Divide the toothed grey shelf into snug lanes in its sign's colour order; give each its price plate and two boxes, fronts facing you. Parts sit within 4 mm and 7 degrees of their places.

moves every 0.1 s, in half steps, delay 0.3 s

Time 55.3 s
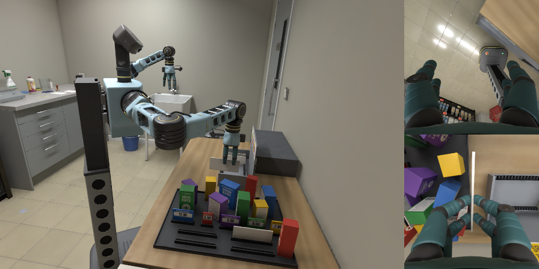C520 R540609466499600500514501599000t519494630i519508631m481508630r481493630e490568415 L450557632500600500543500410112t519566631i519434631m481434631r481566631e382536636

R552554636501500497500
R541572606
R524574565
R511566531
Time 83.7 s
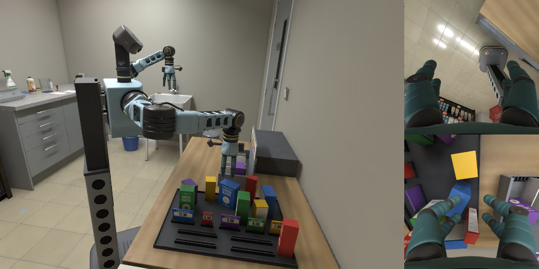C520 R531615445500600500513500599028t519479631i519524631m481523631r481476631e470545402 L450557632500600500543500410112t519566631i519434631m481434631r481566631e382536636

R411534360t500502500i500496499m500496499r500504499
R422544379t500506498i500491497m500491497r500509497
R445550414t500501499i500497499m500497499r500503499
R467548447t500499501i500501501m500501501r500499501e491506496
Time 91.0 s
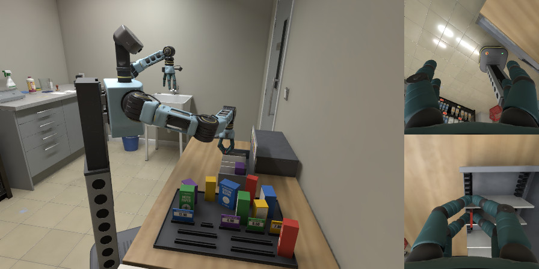C520 R542630534500600500599500484000t519494631i519507630m481508631r481491631e510575464 L450557632500600500543500410112t519566631i519434631m481434631r481566631e382536636

hold
hold
hold
hold
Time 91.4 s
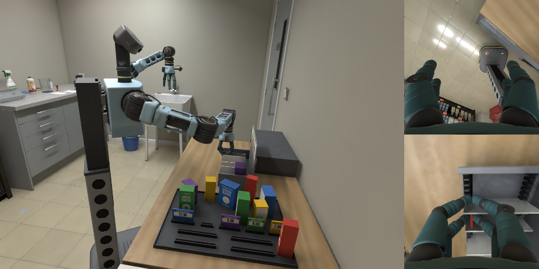C520 R542634534500600500599500484000t519494631i519507630m481508631r481491631e510576464 L450557632500600500543500410112t519566631i519434631m481434631r481566631e382536636

hold
R498500497
R499500494
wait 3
R499500498
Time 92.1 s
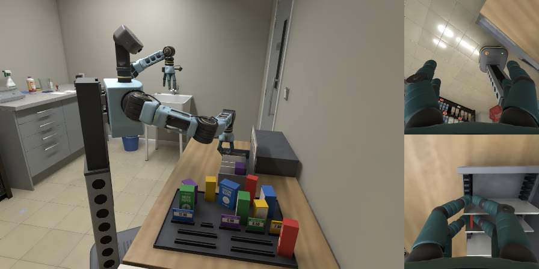C520 R542634534500600500599500484000t519494631i519507630m481508631r481491631e510576464 L450557632500600500543500410112t519566631i519434631m481434631r481566631e382536636

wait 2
Rt500499500i500499500m500498499r500502499
Rt500494500i500504500m500502499r500498499
Rt500492500i500507501m500505500r500496500
Rm500505500r500495500
hold
R498496497r500498500
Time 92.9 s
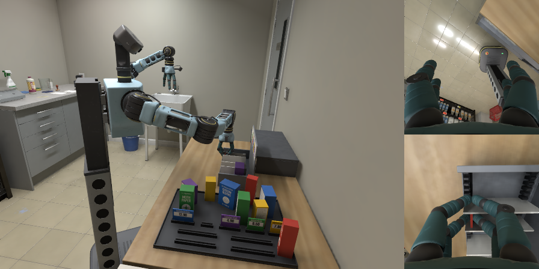C520 R542634534500600500599500484001t519491631i519509630m481509631r481490631e510576464 L450557632500600500543500410112t519566631i519434631m481434631r481566631e382536636

R498484497i500501500
R498464497i500499500
R499434487500506500500
R498412469500516500500i500499500
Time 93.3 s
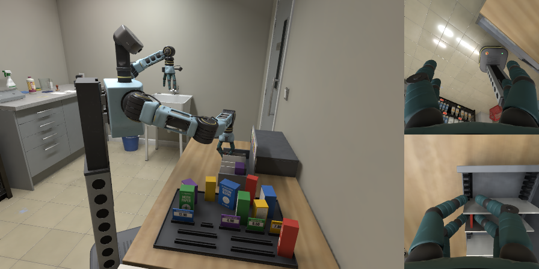C520 R542634534500600500599500484012t519486631i519514631m481513631r481486631e510576464 L450557632500600500543500410112t519566631i519434631m481434631r481566631e382536636

R497412428500536500500
R495426387500558500500t500494500i500507500m500507500r500493500
R495448352500576500500t500483500i500517500m500517500r500483500
R494462335501588502500
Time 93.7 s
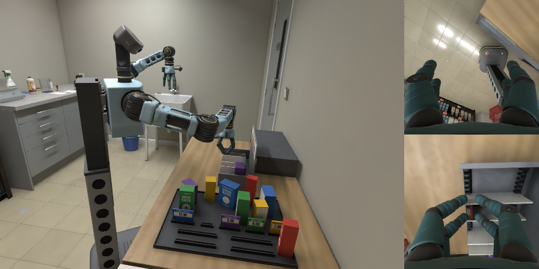C520 R542624532501600500598499480011t519486631i519513631m481513631r481486631e510572460 L450557632500600500543500410112t519566631i519434631m481434631r481566631e382537636

R493472326499592503500
R492474324499594503500
R495476325499594503500t500499500
R499476324498596501500i500501500
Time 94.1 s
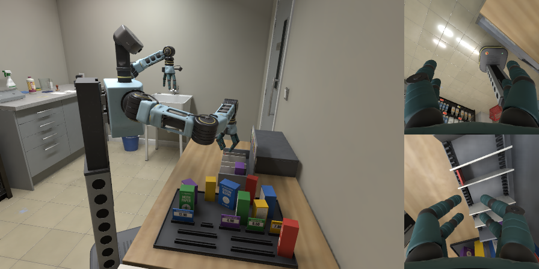C520 R541615510501600501582500443040t519471631i519527631m481527631r481473631e506569438 L450557632500600500543500410112t519566631i519434631m481434631r481566631e382537636

R509474326498598501500
R522474327499600503500
R546474337499600503500
R569476349498598501500
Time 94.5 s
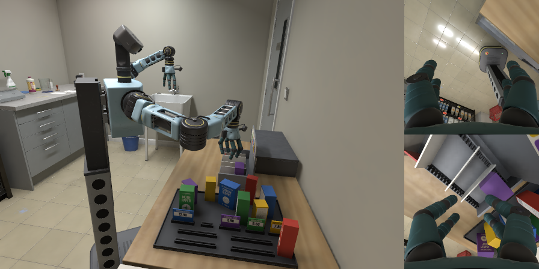C520 R541611483501600501544500410045t519469631i519530631m481530631r481469631e494564419 L450557632500600500543500410112t519566631i519434631m481434631r481566631e382536636

R585490372498590501500
R586506394498578501500
R567524428497554499500
R540534458497532499500
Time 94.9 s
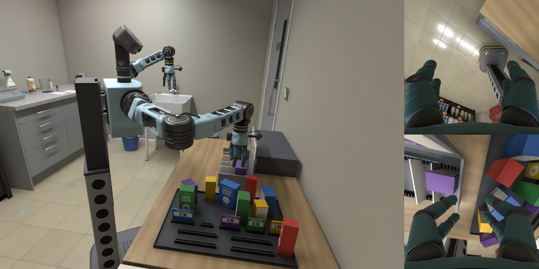C520 R549607458500600501492501400045t519469631i519530631m481530631r481469631e488560412 L450557632500600500543500410112t519566631i519434631m481434631r481566631e382536636

R517528481
hold
hold
R498502501
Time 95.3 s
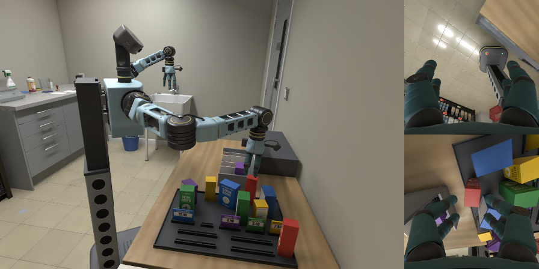C520 R559611446499600500463500407045t519469631i519530631m481530631r481469631e490562414 L450557632500600500543500410112t519566631i519434631m481434631r481566631e382536636

hold
hold
hold
hold
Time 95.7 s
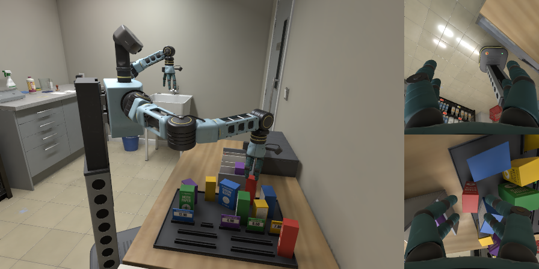C520 R560612446500600500462500408045t519469631i519530631m481530631r481469631e490562414 L450557632500600500543500410112t519566631i519434631m481434631r481566631e382536636

R497498502
hold
R497498502
hold
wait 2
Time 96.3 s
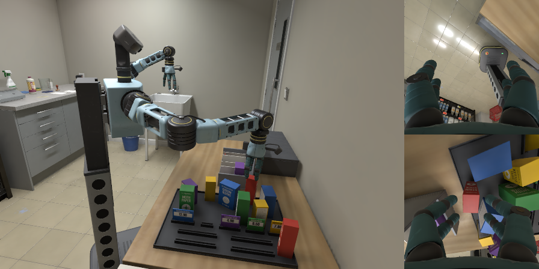C520 R560612446500600500462500408045t519469631i519530631m481530631r481469631e490562414 L450557632500600500543500410112t519566631i519434631m481434631r481566631e382536636

R498512501
R498526501499502498500
R498540501
R498544501t500506500i500494500m500494500r500506500
R498534501t500501500i500498500m500498500r500502500
Rt500504500i500492499m500492499r500508499
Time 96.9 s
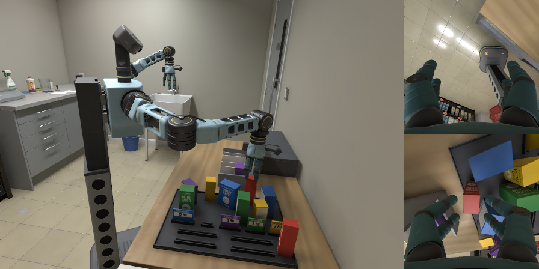C520 R560615447500600500462500408045t519469631i519530631m481530631r481469631e490563414 L450557632500600500543500410112t519566631i519434631m481434631r481566631e382536636

Rt500505500i500495500m500495500r500505500
Rt500505500i500495500
Rt500505500i500495500m500496500r500504500
R497498499t500505500m500496500r500504500
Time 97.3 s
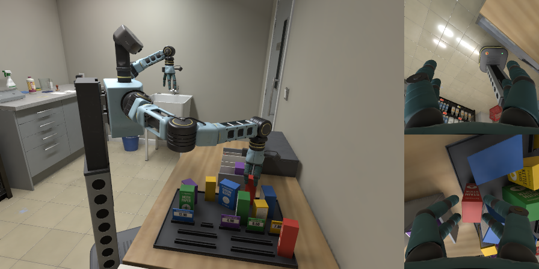C520 R560620447500600499461500408037t519472631i519525631m481526631r481474631e490563414 L450557632500600500543500410112t519566631i519434631m481434631r481566631e382536636

Rt500502499i500496499m500496499r500504499
Rt500505498i500491497m500491497r500509497
Rt500507497i500486495m500487496r500513496
R497496499
R497482499
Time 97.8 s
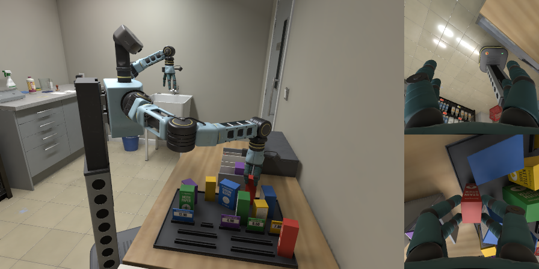C520 R560620447500600499461500408029t519477631i519522631m481522631r481477631e490563414 L450557632500600500543500410112t519566631i519434631m481434631r481566631e382536636

R498464501
R497430502500502500500
R490404506500508500500
R468392521500528500500
